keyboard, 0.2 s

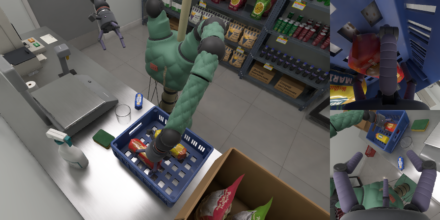R -184 483 733, 41 54 -73, -91 22 -35, 102. L -23 799 311, -37 93 -4, -62 -28 -74, 102. Camera 832, 6 79 61, 100 -8 0

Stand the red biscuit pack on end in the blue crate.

L> x31
